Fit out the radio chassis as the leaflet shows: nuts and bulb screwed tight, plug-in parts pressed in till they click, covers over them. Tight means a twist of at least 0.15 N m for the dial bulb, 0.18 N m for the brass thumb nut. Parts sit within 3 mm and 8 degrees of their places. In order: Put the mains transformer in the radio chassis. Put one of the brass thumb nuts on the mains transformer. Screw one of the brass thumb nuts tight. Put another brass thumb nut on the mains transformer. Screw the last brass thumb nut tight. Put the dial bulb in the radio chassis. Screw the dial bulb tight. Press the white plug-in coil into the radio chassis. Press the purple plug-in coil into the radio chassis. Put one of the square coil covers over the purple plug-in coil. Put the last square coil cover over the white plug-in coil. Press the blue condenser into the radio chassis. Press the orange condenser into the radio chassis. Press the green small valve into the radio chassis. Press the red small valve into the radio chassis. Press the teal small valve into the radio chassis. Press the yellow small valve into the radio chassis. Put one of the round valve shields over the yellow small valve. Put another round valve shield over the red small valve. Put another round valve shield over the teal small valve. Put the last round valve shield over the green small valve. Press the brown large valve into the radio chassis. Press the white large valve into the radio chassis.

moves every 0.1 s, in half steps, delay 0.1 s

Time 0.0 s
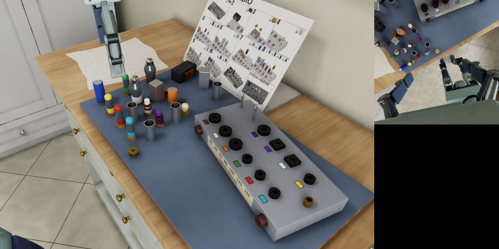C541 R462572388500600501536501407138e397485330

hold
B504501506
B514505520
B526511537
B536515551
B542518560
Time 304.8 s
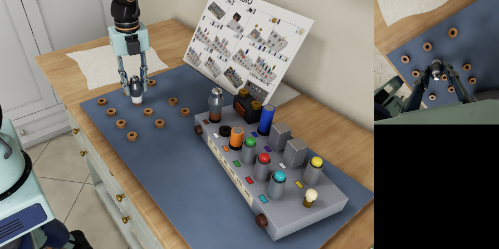C541 R460626443500600501591500541039e418499390

R500500500500500500490
R500500500500500500490
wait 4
R500482500
R502460500
R506434496
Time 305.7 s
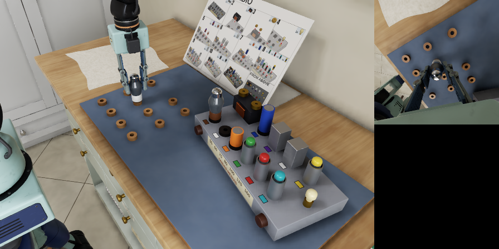C541 R460620443500600501591499541038e417497388

R512420493
R523418483
R535424474e496482464
R548438464
R558448459
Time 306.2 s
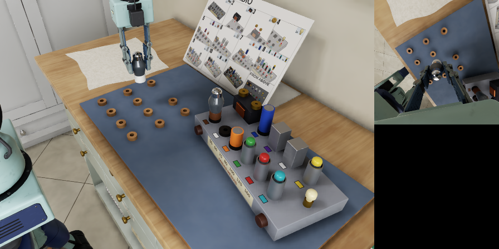C541 R469600436500600501591499541038e416492377

R571458450
R579464444
R581470442
R581472442
R581472440
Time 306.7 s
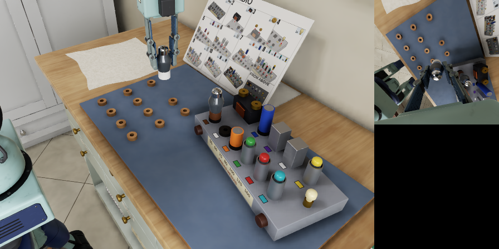C541 R488592422500600501591500541038e422491373

R583470440
R581470442
R581472442e532510508
R579478444e534514510
R575484446e538516508
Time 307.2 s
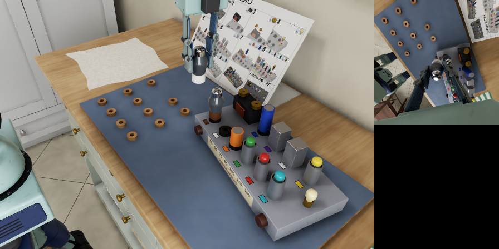C541 R513584404500600501591500541038e432494373

R562502455
R550520465
R537542474
R525558481
R513576491
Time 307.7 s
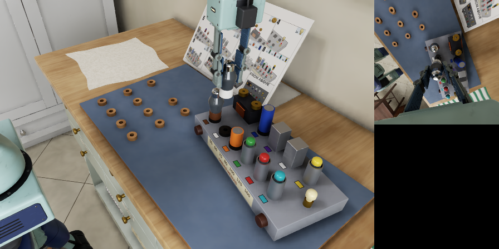C541 R524594396500600501591500541038e441498376

R504582498
R500566500
R498544500
R498520500
hold
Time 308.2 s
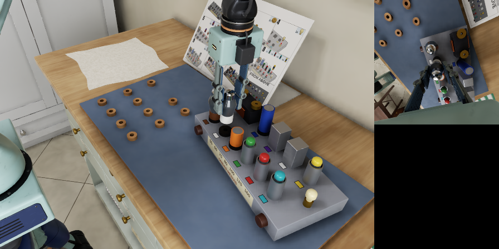C541 R524607396500600501591499541038e445502378

hold
hold
R500508500
R502518500
R502526500
R502528500e505510512
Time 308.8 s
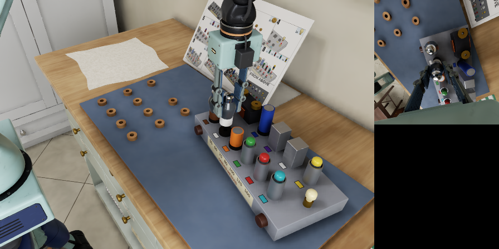C541 R524610396500600501591500541038e446503379

R500526500
R498524500
R500522500
R500526500
R500530500
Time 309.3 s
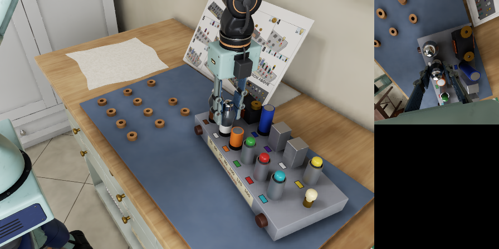C541 R524614396501600501591499541038e448504381

R500532500
hold
R500530500
R500516500
R500502500
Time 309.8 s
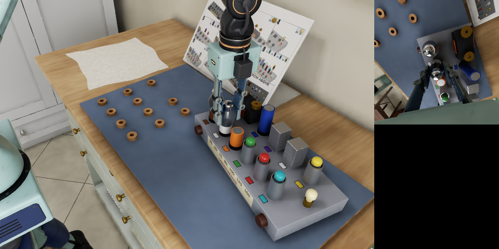C541 R524614396501600501591499541038e448504381

R500496500
R500494500
hold
R500492500
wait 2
R500496500500500500519
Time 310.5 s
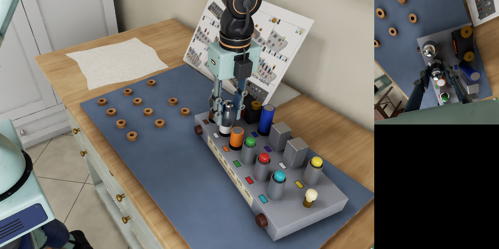C541 R524614396501600501591499541038e447504380

R500498500
hold
hold
hold
R498502500
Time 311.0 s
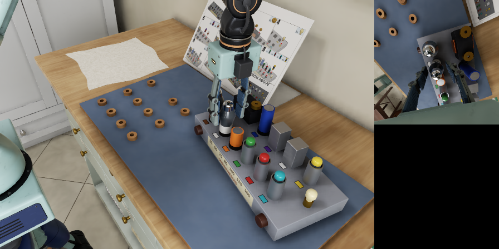C541 R524614396501600501591499541057e447504380

hold
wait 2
R500484500
R500464500
R500436500
R500416500
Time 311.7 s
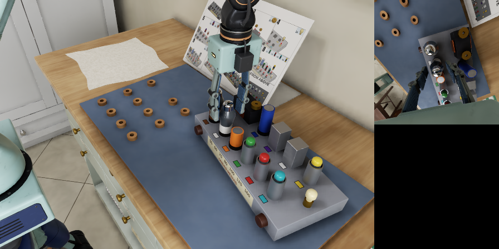C541 R524604396501600501591499541057e445501378

R498408498e475480487
R490410495500500502523
R463436488
R433460474498500500500
R414478467
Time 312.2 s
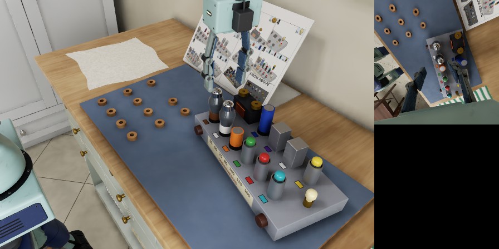C541 R514586392502600501591498541081e434493370

R408484467
R408488467
R413488469
R433492476
R455496484
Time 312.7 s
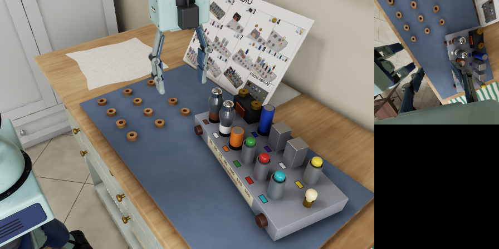C541 R492583385502600501591498541080e416485351

R480498493
hold
R500500500
hold
hold
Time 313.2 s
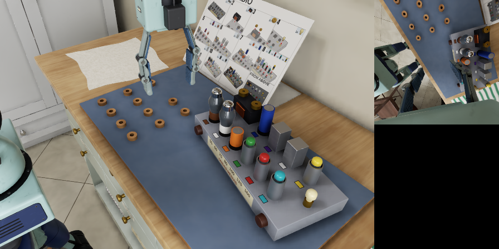C541 R491583384501600500591499541080e415485348

hold
hold
hold
hold
hold
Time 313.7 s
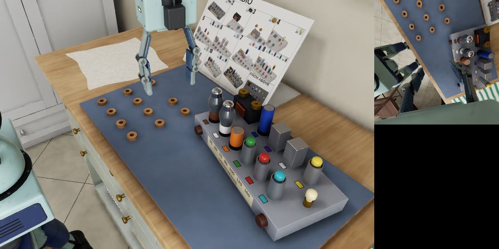C541 R491583384501600500591499541080e415485348

hold
hold
hold
hold
hold
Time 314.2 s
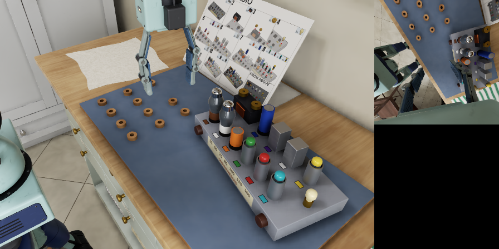C541 R491583384501600500591499541080e415485348

done
